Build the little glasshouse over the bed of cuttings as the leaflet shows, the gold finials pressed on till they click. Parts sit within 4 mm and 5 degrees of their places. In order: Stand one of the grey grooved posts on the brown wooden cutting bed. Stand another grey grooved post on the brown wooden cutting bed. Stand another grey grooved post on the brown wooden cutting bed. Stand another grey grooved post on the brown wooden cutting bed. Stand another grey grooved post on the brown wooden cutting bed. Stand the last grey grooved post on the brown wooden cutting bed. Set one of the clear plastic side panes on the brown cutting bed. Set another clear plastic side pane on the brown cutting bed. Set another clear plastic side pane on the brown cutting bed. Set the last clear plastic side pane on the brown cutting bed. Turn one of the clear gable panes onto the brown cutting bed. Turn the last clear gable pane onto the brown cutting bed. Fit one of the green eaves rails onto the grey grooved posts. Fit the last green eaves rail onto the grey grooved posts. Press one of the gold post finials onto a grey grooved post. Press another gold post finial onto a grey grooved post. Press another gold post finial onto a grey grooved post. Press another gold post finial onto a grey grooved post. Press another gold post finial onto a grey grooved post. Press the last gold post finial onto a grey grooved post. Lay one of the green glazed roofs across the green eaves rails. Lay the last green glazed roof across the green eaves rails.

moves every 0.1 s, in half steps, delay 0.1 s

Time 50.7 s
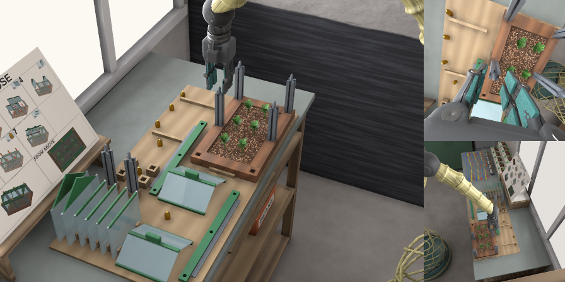C540 R508744606502600499591498458036e567596560

R461446454
R443464435
R433480422
R431492416
R432498418e475518452
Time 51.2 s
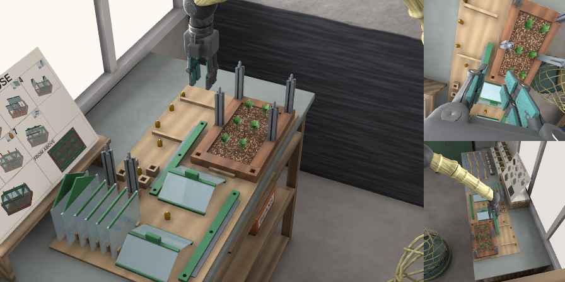C540 R494733591502600499591498458036e568592545

R432500418499502503500
R433500420
R432500418
R429500418
R432502418
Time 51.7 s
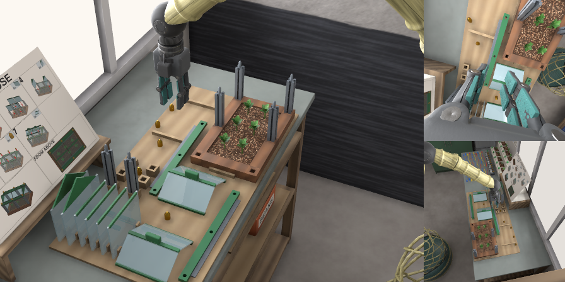C540 R476733568502600499590498457036e560598531

R432502418
R433502420
R433506420
R434514421
R444532432
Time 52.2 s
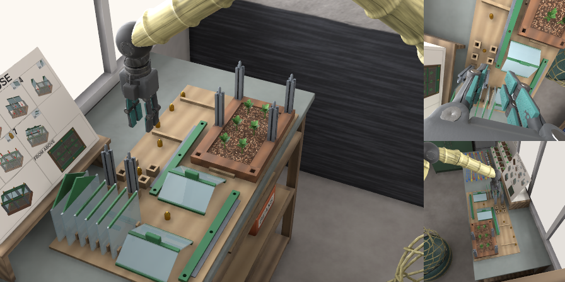C540 R457734547502600500590498457036e553609518

R456546446
R474548469
R490540490
R499522498
hold
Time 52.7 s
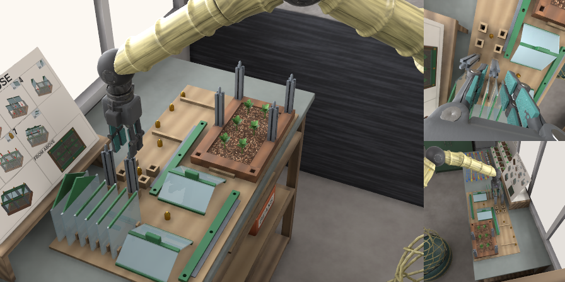C540 R449745537502600500590498457036e545620512

hold
hold
R501500502
hold
R502500503
hold
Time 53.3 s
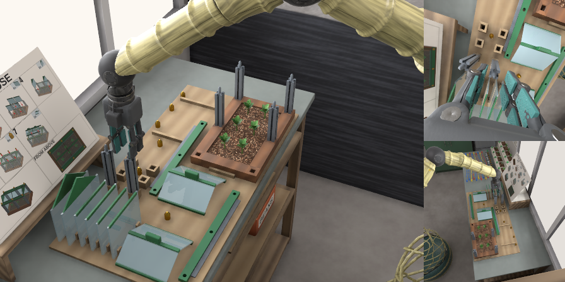C540 R449745537501600499590499457036e545620512

hold
hold
R501512497
R499526496
R501544497
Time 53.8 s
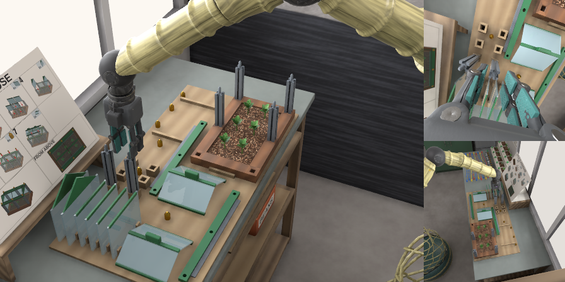C540 R449746537501600500590499457036e545621513

R499554498
R500550500
R502538499
R502524499
R502518499
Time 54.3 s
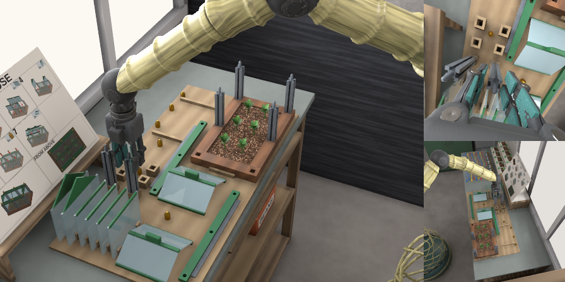C540 R449758537502600499590498457036e541627513

hold
R500502500
R500498500500502500464
hold
hold
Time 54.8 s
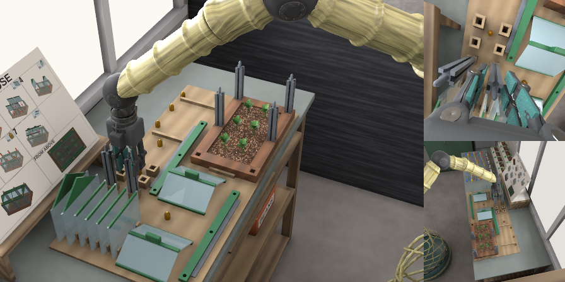C540 R449761537501600499590498457034e540629513

hold
hold
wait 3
R501500497
hold
hold
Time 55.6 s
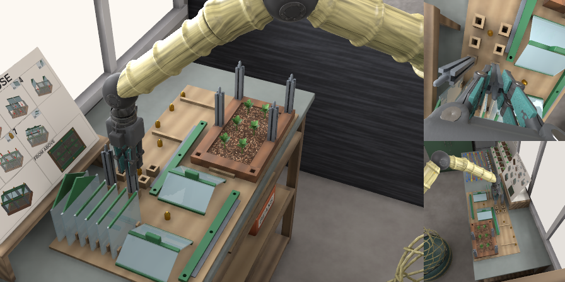C540 R449761537501600500590498456021e540629513

hold
R500484500
R500466500
R502442499
R508428502
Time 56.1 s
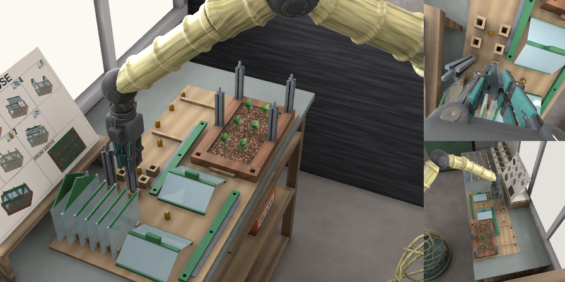C540 R449756537501600499590498456021e541627513

R529426507
R557438512
R582456517
R597470521
R603484524
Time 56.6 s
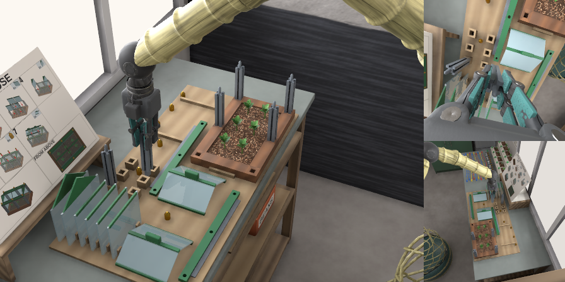C540 R463740540501600499590499456021e552611512

R605492523
R605496523501498497500
R605494523
R606494524
R606496524e551452521
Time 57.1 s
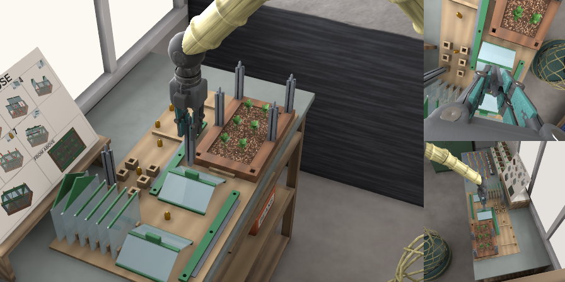C540 R491738545501600499591499457021e566595514

R606498524e549456525
R605502523e547462523
R602510522e540468526
R598522520
R582540517
